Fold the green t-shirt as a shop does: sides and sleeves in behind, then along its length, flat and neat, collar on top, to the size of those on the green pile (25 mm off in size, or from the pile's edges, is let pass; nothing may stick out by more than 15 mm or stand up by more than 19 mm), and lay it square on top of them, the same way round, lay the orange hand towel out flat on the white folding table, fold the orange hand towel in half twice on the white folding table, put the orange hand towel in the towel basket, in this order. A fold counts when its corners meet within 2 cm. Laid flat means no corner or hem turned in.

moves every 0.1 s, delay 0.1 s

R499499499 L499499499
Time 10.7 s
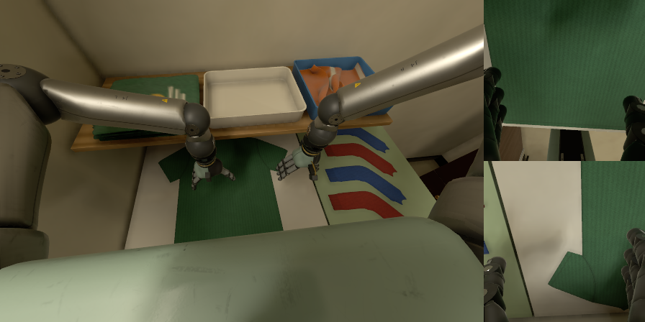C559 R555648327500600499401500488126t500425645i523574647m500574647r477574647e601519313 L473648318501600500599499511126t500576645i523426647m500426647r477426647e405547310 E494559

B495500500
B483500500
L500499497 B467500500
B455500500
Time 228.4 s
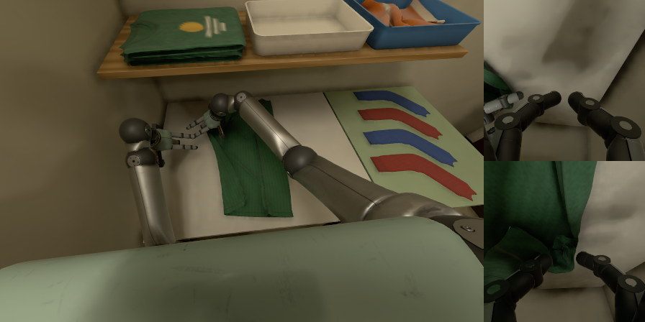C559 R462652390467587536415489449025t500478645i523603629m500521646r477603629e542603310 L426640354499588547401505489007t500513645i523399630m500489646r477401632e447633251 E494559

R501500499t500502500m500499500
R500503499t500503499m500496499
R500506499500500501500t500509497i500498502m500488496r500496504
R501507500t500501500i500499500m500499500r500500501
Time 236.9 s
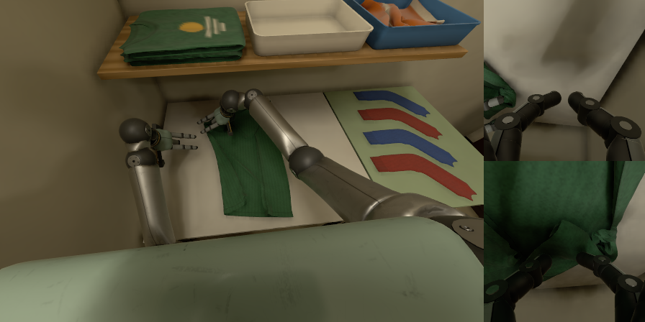C559 R474653395471588539409488459025t500478644i523600631m500520646r477602630e546604310 L426640354499588547401505489007t500513645i523399630m500489646r477401632e447633251 E494559

R500508498
R500509498500500501500
R500509498
R500508498
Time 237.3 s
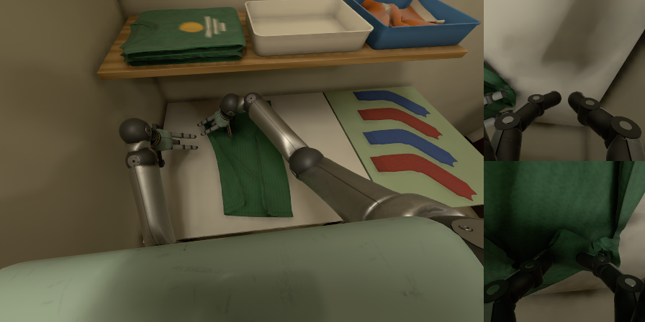C559 R474656395471588538409488459025t500478644i523600631m500520646r477602630e547605309 L426640354499588547401505489007t500513645i523399630m500489646r477401632e447633251 E494559

R500507498
R500505498
hold
R501500499
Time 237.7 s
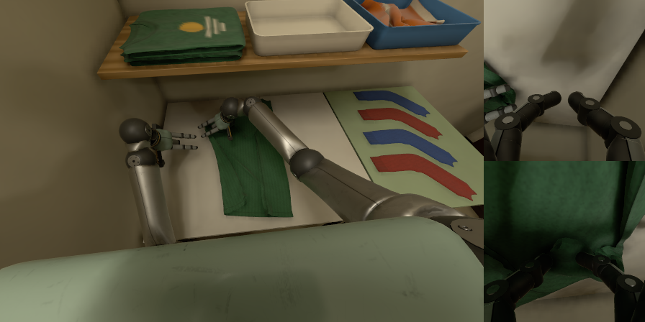C559 R473659395471587539409487459024t500478644i523600631m500520646r477602630e547606309 L426640354499588547401505489007t500513645i523399630m500489646r477401632e447633251 E494559

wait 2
Rt500502500i500502498m500497500
Rt500504500m500495500
R500500499
R500500500t500504500m500495500
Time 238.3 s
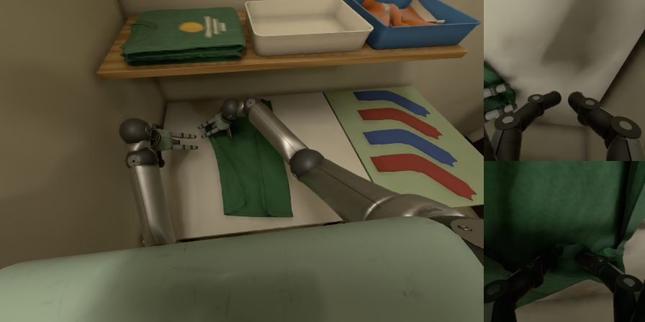C559 R473660395471587539409488459021t500479644i523600632m500518647r477602630e547605309 L426640354499588547401505489007t500513645i523399630m500489646r477401632e447633251 E494559

R500500500t500504500m500495500
R500500499t500504500m500495500
R500501499t500504500m500495500
Rt500504500m500495500
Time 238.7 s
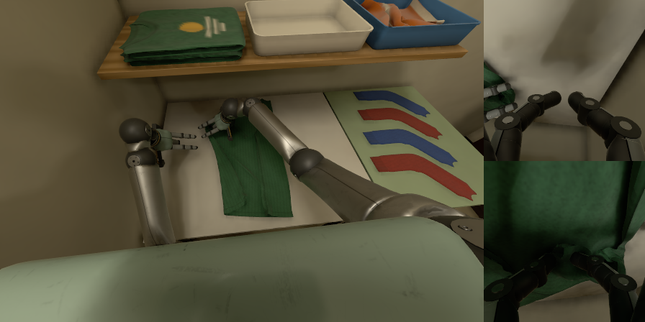C559 R473660395471587539409488459013t500483645i523600632m500513647r477602630e547605309 L426640354499588547401505489007t500513645i523399630m500489646r477401632e447633251 E494559

R500500500t500504501m500494500
Rt500504500m500494499
R500501499t500505500m500493499
R500501499t500506499m500493499
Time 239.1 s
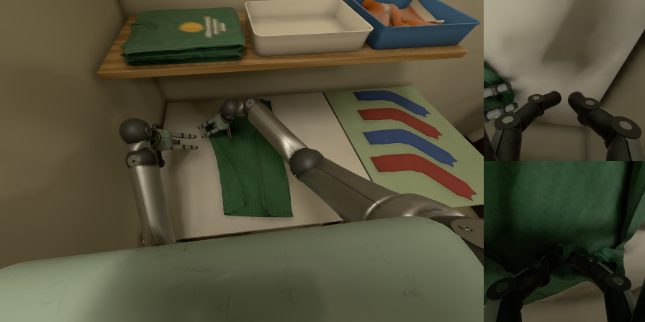C559 R473660395471587539409488459005t500486645i523600632m500509647r477602630e547605309 L426640354499588547401505489007t500513645i523399630m500489646r477401632e447633251 E494559

Rt500506500
Rt500504499m500493499
Rt500508497m500487494
Rt500521489i500499500m500469481r500497502
Rt500532480i500497503m500456464r500494505
R501500498t500534478i500494504m500453460r500492507
